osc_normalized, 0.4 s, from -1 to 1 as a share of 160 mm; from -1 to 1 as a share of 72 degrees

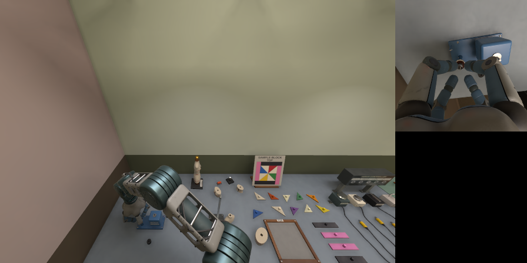R 365 542 105, 0 0 -100, -72 -69 0, 26, tips 0 -23 158, 22 0 158, 0 23 158, -23 0 157. Base. Camera 30 176 868, 85 11 -51, 13 -99 0

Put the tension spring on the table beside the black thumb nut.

[0.009, 0.010, -0.106, 0.000, 0.000, 0.000, 0.67, 0.000, 0.000, 0.000, 0.000, 0.000, 0.000, 0.000, 0.000, 0.000, 0.000, 0.000, 0.000, 0.000, 0.000, 0.000]
